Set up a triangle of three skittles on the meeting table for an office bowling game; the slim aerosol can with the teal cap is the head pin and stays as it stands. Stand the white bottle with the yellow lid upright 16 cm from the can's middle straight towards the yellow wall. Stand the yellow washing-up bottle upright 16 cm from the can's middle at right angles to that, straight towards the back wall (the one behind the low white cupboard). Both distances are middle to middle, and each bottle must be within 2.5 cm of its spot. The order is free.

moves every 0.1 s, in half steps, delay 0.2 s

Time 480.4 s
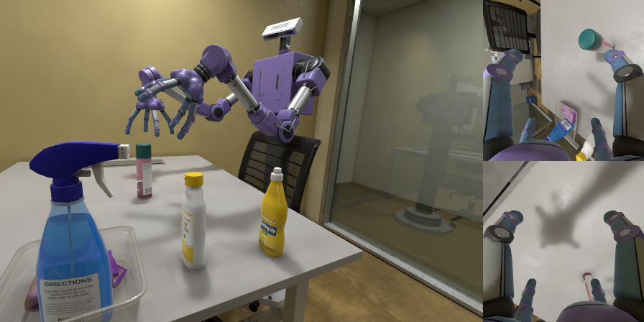C512 R382525553500600500557500418196t500390679i609500679m500609679r391500679 L428499449433571478512539591195t500610679i610500679m500390679r390500679

hold
Li503500499r497500499
Li513500495r487500495
Li523500489r477500489
Li529500483r471500483
Li522500484r478500484
Li512500491r488500491
Li505500496r495500496
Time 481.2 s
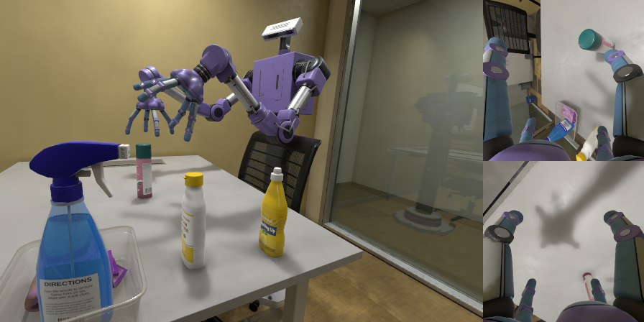C512 R382525553500600500557500418196t500390679i609500679m500609679r391500679 L428499449433571478512539591195t500610679i637500665m500390679r363500665

Li505500496r495500496
Lt500499500m500501500
L503500497499502499500t500488500m500512500
L507500493499504496500t500488500m500512500
L518500484496506490500t500490500m500511500
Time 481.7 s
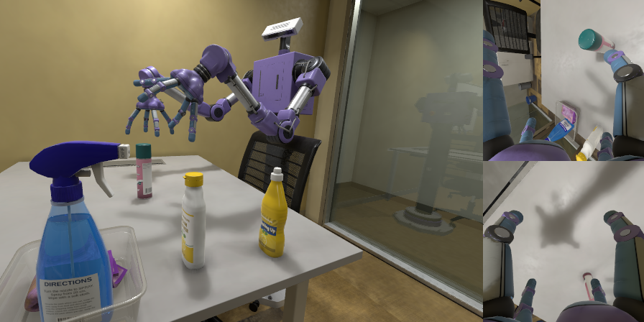C512 R382525553500600500557500418196t500390679i609500679m500609679r391500679 L428499449433571478512540591192t500606679i646500658m500394679r354500658

L529498476491510486500t500494500m500511500
L539498468488516480500t500495500m500511500
L548500460484520476500t500495500m500511500
L553502457484520473500t500493500m500511500
L558502456484520473500t500492500m500511500
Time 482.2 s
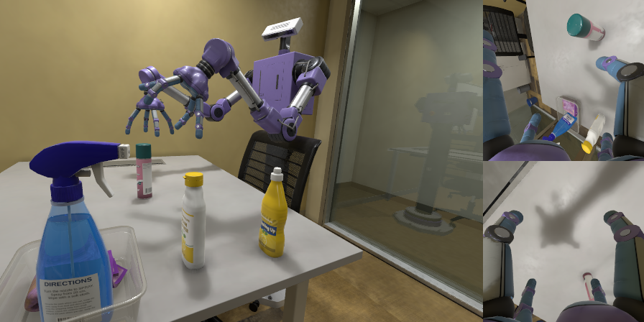C512 R382525553500600500557500418196t500390679i609500679m500609679r391500679 L437499442441578479529545585159t500592679i646500658m500413679r354500658

L559502457483520475500t500492500m500511500
L559504457481520473500t500492500m500511500
L560504458481520473500t500492500m500512500
L562506460481520473500t500492500m500512500
L566508461480520475500t500492500m500512500
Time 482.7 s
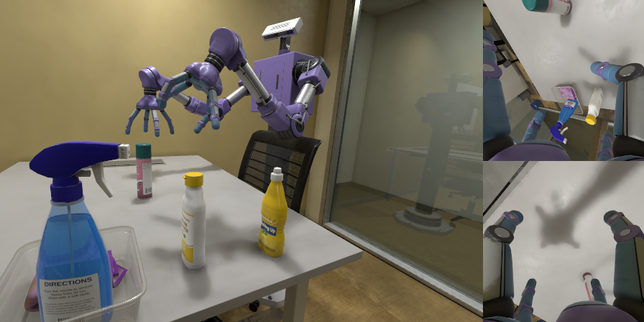C512 R382525553500600500557500418196t500390679i609500679m500609679r391500679 L453500430457586475554548569129t500579679i646500658m500430679r354500658

L566510461480520475500t500492500m500512500
L566512464480520478500t500490500m500512500
L566512464480520478500t500488500m500513500
L569514467479520476500t500488500m500513500
L569516467479518476500t500487500m500506500
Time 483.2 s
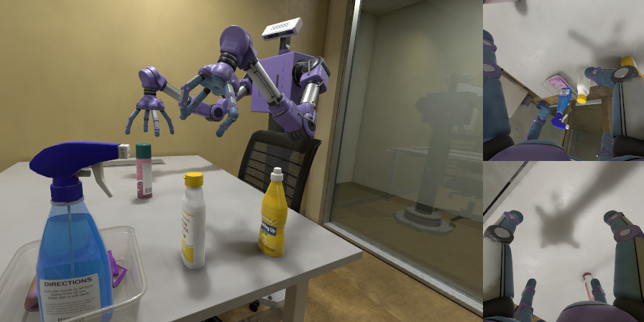C512 R382525553500600500557500418196t500390679i609500679m500609679r391500679 L471503420470589465576544548096t500564679i646500658m500449679r354500658

L569518470477518478500t500487500m500505500
L570518471477518478500t500487500
L573524474477518478500t500497499i499500500m500507498r501500500
R503498497 L573526474477520478500t500491496i496500503m500516494r504500503
L570526477479520476500t500495498i499500500m500505498r501500500
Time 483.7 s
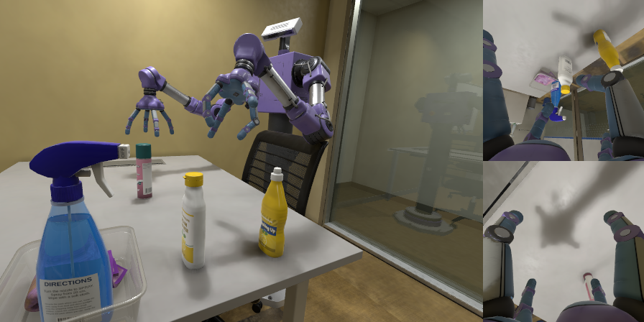C512 R381525554500600500557500418196t500390679i609500679m500609679r391500679 L490506412481585450591535524068t500546679i645500658m500458679r355500658

R501500499 L572522475477520478500t500490498i496500503m500508497r504500503
L572522475477520478500t500501502i503500498m500491503r497500498
L572516475477518478500i502500499r498500499
L565514480477518478500i503500498r497500498
R500500500 L561518478480518478500
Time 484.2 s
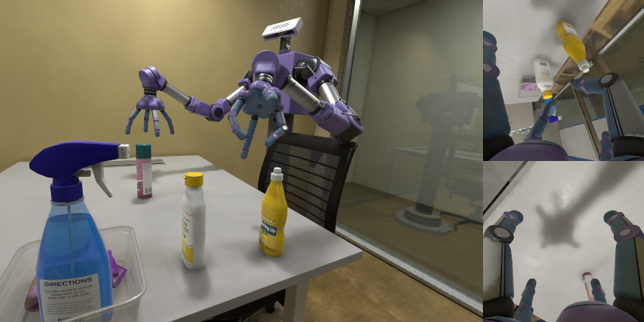C512 R382525553500600500557500418196t500390679i609500679m500609679r391500679 L509512405488576436599517502059t500541678i645500658m500462678r355500658

L549520478483516480500
L539520480486512486500
R499500501 L525518483491508492500
L513516487
L504512493500500497500
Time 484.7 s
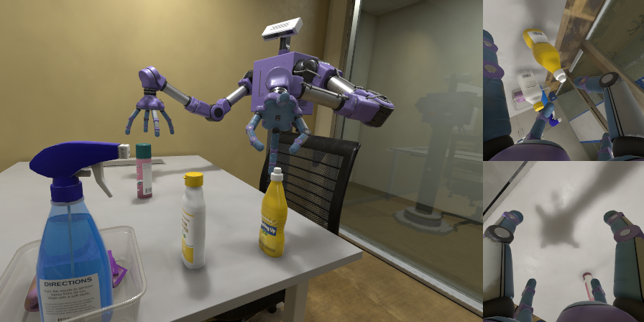C512 R382525553500600500557500418196t500390679i609500679m500609679r391500679 L521516399491567426599501488063t500542679i646500658m500459678r354500658

hold
L500500500500500500500
hold
L500500500
L500504497
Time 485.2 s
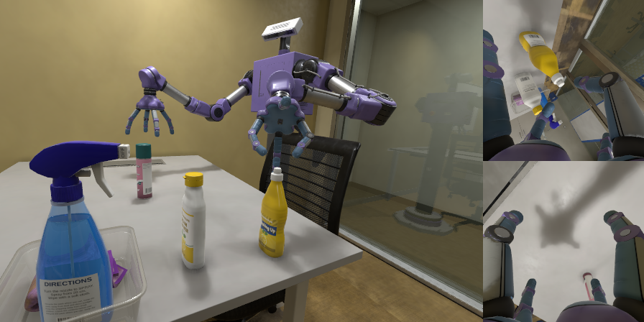C512 R382525553500600500557500418196t500390679i609500679m500609679r391500679 L521518398491567426599500488063t500542679i646500658m500459678r354500658

L499510493500502500500
L498522487500506500500
L498534482500510500500
L498540479500512500500
L498540479500510500500t500499500
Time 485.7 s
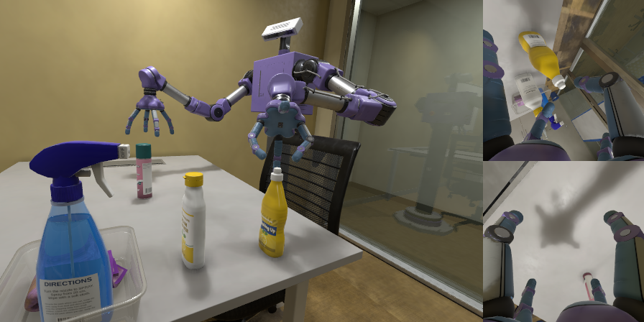C512 R382525553500600500557500418196t500390679i609500679m500609679r391500679 L521522396488567427599500484064t500542679i646500658m500459678r354500658

L496536482500508500500t500496500m500504500
L496530484t500496500
L497522489t500496500m500504500
L499514493t500496500m500504500
L499508496t500496500m500504500
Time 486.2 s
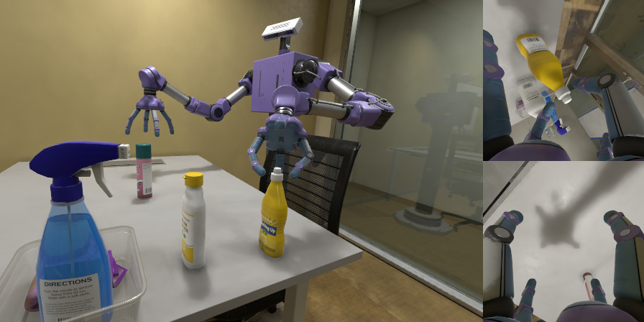C512 R382525553500600500557500418196t500390679i609500679m500609679r391500679 L520531391485567428598499479056t500538679i646500658m500462678r354500658

L500502497t500496500m500504500
Lt500496500m500504500
Lt500496500m500504500
Lt500496500m500504500
Lt500496500m500504500
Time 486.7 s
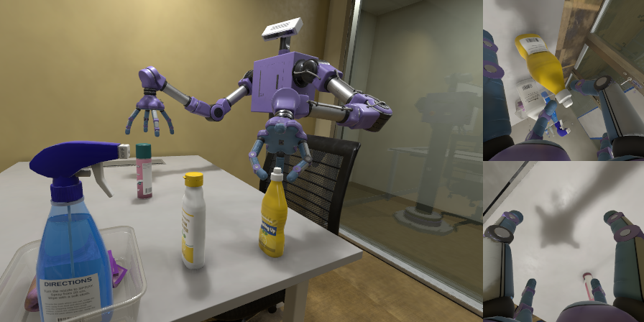C512 R382525553500600500557500418196t500390679i609500679m500609679r391500679 L520532391484567427598499479045t500532679i646500658m500467679r354500658

Lt500496500m500504500
Lt500496500m500504500
Lt500496500m500504500
Lt500496500m500504500
Lt500496500m500505500
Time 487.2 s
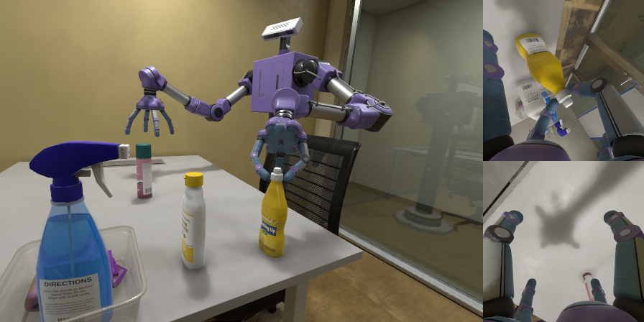C512 R382525553500600500557500418196t500390679i609500679m500609679r391500679 L520532391484567427598499479031t500525679i646500658m500474679r354500658

Lt500498500m500505500
Lt500498499m500503499
Lt500490494i497500502m500515491r503500502
Lt500481489i494500505m500526484r506500505
Lt500478486i492500506m500531479r508500506
Li492500506m500530481r508500506
Lt500479487i492500506r508500506
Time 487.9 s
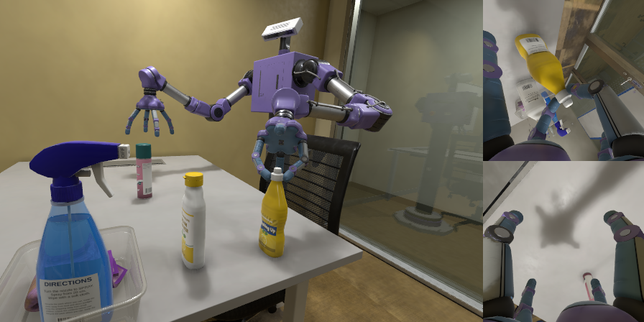C512 R382525553500600500557500418196t500390679i609500679m500609679r391500679 L520532391484567427598499479024t500521678i642500661m500478678r358500661

Li492500505r508500505
Lt500479488i492500505r508500505
L500496500i492500505r508500505
L500490500i492500505r508500505
L497476500i491500505m500530480r509500505
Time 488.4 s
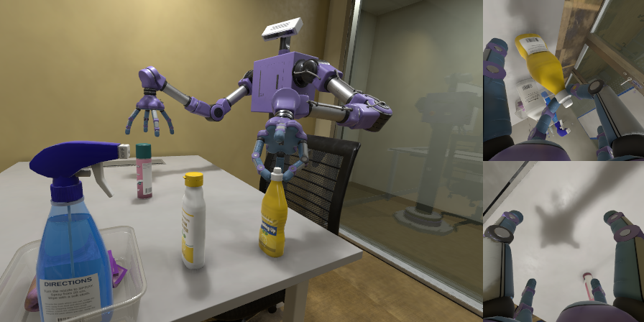C512 R382525553500600500557500418196t500390679i609500679m500609679r391500679 L520532391484567427598499479023t500521678i629500670m500478678r371500670

L494460503499504501500i491500504r509500504
L485452507499510501500
L473446510500516500500i496500502m496530480r504500502
L459442510500524500500
L448442513500532500500
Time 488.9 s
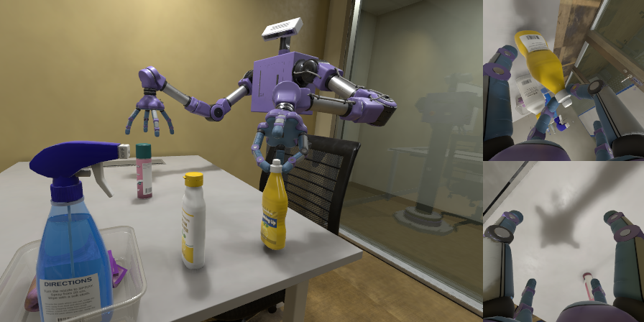C512 R382525553500600500557500418196t500390679i609500679m500609679r391500679 L518525391482567428597500475023t500521678i617500676m502478678r382500676

L441446518500536500500
L434450519501538501500
L431454519501538501500
L425458519500538500500
L418464521499536501500
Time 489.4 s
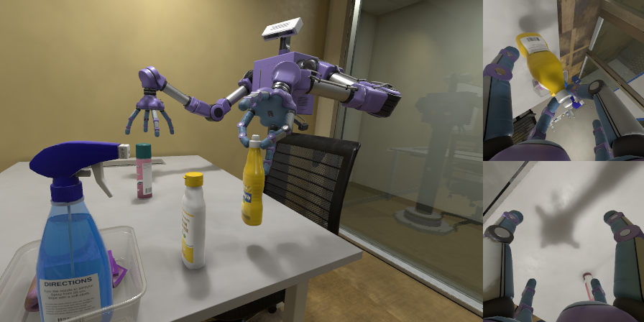C512 R382525553500600500557500418196t500390679i609500679m500609679r391500679 L502510396461567438584500446023t500521678i616500677m501478678r384500677

L413468524499536501500
L407476524499536501500
L403482525499534501500
L398490526499530501500
L398494526499528501500
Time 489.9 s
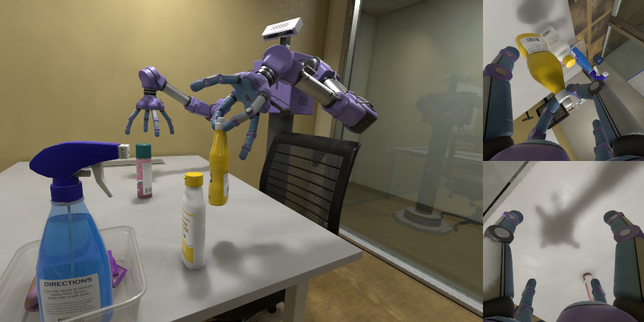C512 R382525553500600500557500418196t500390679i609500679m500609679r391500679 L478503402442568454562500421023t500521678i616500677m501478678r384500677

L398502526499526501500
L398506526499524501500
L398510526500522503500
L398514524500520500500
L401520524500518500500
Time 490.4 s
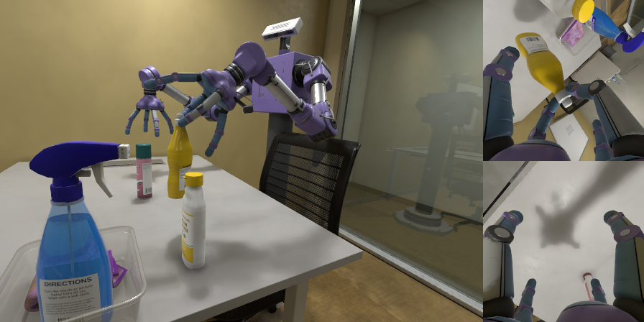C512 R382525553500600500557500418196t500390679i609500679m500609679r391500679 L451503409432567470540500408023t500521678i616500677m501478678r384500677

L401520524499516501500
L404522526499516501500
L404522529499514501500
L406524533499512501500
L408524536499512501500
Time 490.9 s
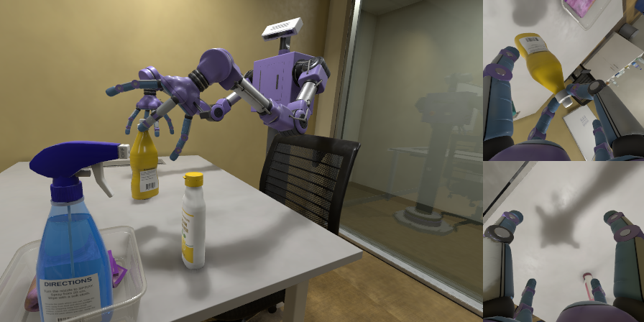C512 R382525553500600500557500418196t500390679i609500679m500609679r391500679 L424509416428567483523500403023t500521678i616500677m501478678r384500677

L411522542500510500500
L413522549501506501500
L414520556500504503500
L419520560499504501500
L424516560
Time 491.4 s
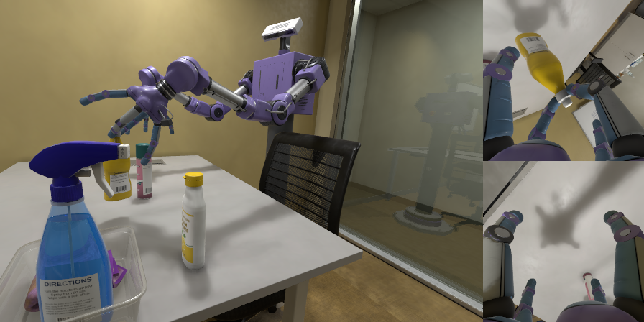C512 R382525553500600500557500418196t500390679i609500679m500609679r391500679 L401515426427567491513500401023t500521678i616500677m501478678r384500677

L428518562500502500500
L437518559
L444518554
L452518549
L459520541
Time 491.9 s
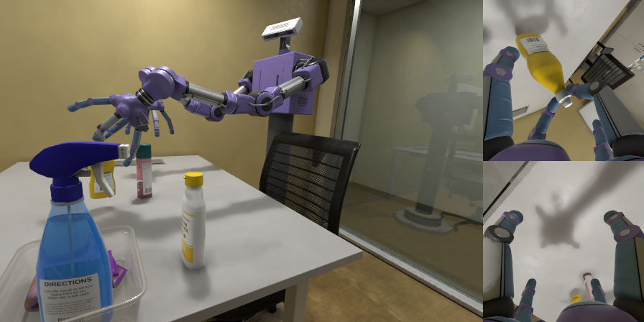C512 R381525553500600500557500418196t500390679i609500679m500609679r391500679 L379521444426567493509500400023t500521678i616500677m500478678r384500677

L468524533
L478530526
L486528514
L493526507
L499518501
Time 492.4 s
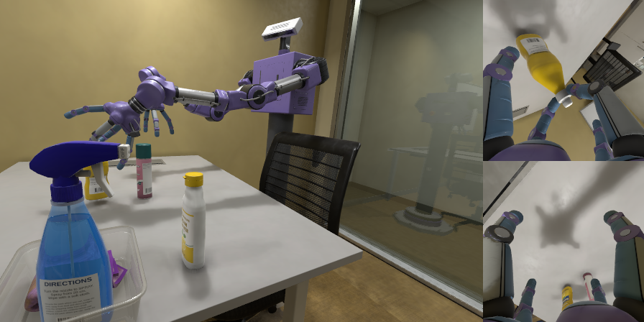C512 R381525553500600500557500418196t500390679i609500679m500609679r391500679 L370529454426567493510500400023t500521678i616500677m500478678r384500677

L501512501
L500506500
hold
hold
Lt501480488m498529482
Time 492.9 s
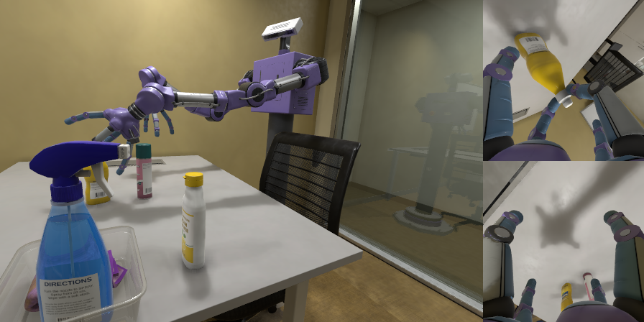C512 R382525553500600500557500418196t500390679i609500679m500609679r391500679 L369532454426567493510500400023t500521678i616500677m500478678r384500677

Lt500490495m499515493
L500502500t500501500m501500500
L500500500t500502500m500498500
Lt500504500m500496500
Lt500512500i510500495m500489500r490500495
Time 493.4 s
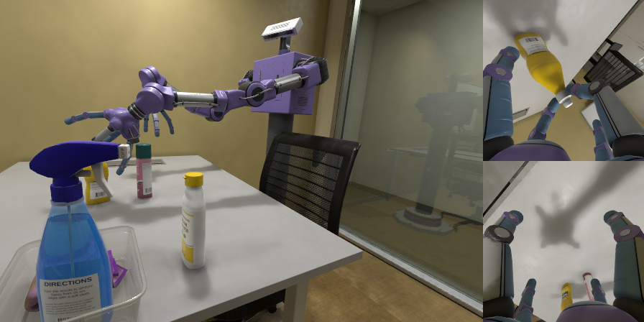C512 R382525553500600500557500418196t500390679i609500679m500609679r391500679 L369532454426567493510500400026t500522678i616500677m500476679r384500677

Lt500520500i517500491m500480500r483500491
Lt500515500i517500490m500485500r483500490
L500494500i516500489m500492500r484500489
L503486500i514500489r486500490
L510472496500502500500i511500492r489500492
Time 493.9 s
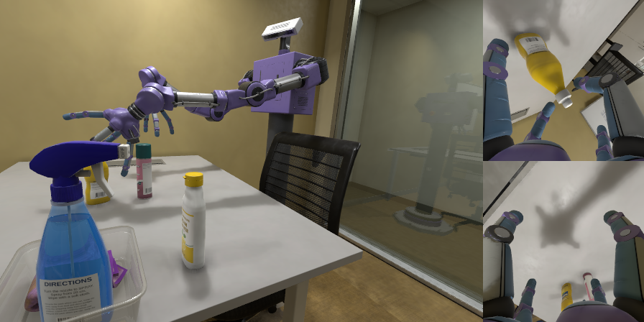C512 R382525553500600500557500418196t500390679i609500679m500609679r391500679 L369531454426567493510500400064t500542678i635500666m500458678r365500666

L520458488t500500501r494500495
L534448469499504499500i503500498
L549450450499508499500t500503500m500497500r498500498
L559454434499508499500
L564460429499508496500t500502500
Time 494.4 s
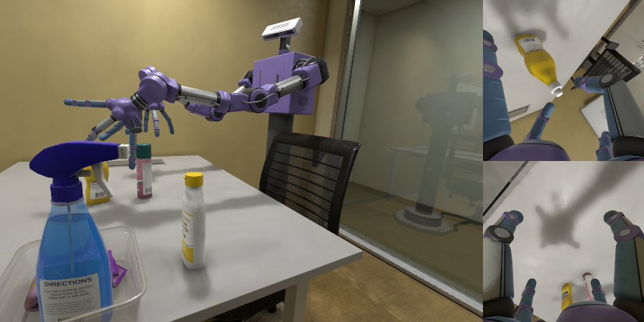C512 R382525553500600500557500418196t500390679i609500679m500609679r391500679 L375522450427568493508499400064t500542679i646500657m500458678r357500660

L567464426499508496500
L569470424499506496500i501500499
L573476426500504494500
L573476429503500494500
L574480430503494494500i502500498
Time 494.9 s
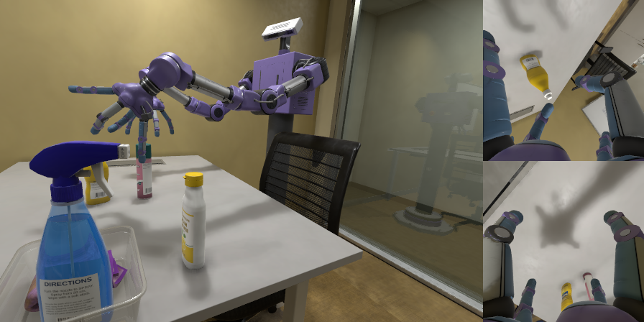C512 R382525553500600500557500418196t500390679i609500679m500609679r391500679 L394512430429570497502497400070t500545679i645500659m500455678r356500660

L579484434501488493500
L581492440503482491500
L584496443506474491500
L583502450507468490500
L580504455507466490500
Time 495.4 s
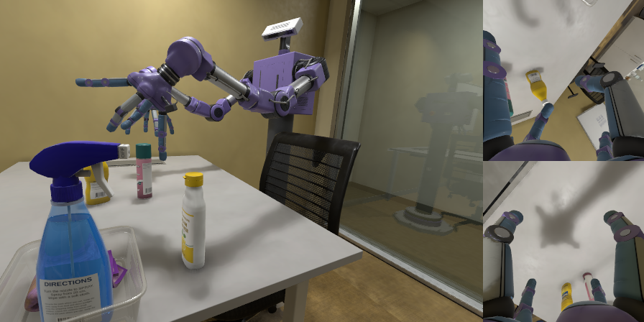C512 R382525553500600500557500418196t500390679i609500679m500609679r391500679 L413508414433574491512499401070t500545679i644500659m500455678r356500659

L577506458507466490500
L577506458507466490500
L579506457506466489500
L582506454506464489500
L586508452507464490500
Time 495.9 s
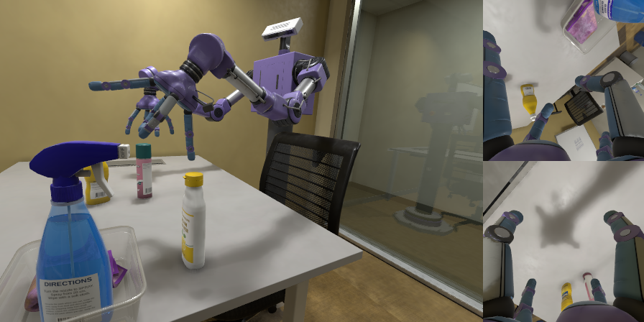C512 R382525553500600500557500418196t500390679i609500679m500609679r391500679 L438510401446581475545503411070t500545679i644500659m500455678r356500659

L589506450507466490500
L587506451506466489500
L583504453506466489500
L576506457506470491500
L568510463504472493500
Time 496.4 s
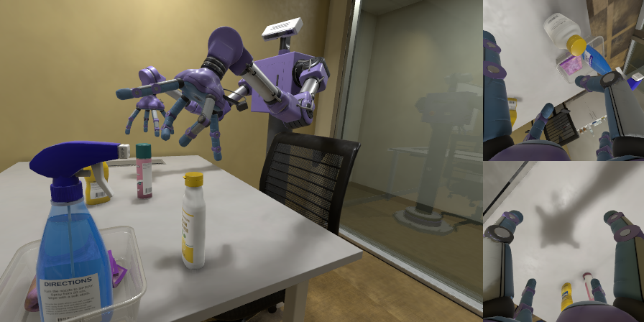C512 R382525553500600500557500418196t500390679i609500679m500609679r391500679 L461511388463586465572502430070t500545679i644500659m500455678r356500659

L551516471504478493500
L537520477503484494500
L522520483501490496500
L510518490500494497500
L500512494
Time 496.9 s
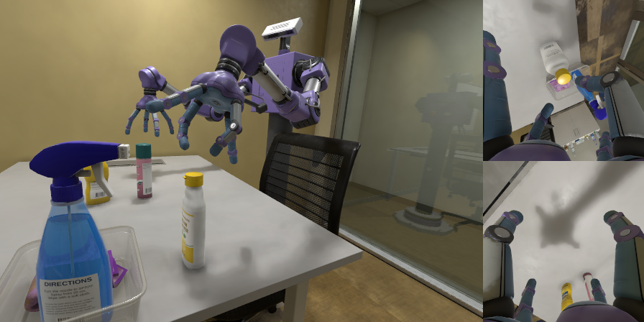C512 R382525553500600500557500418196t500390679i609500679m500609679r391500679 L474515380474589463583501444070t500545679i644500659m500455678r356500659

hold
L500500500
hold
hold
L499504499
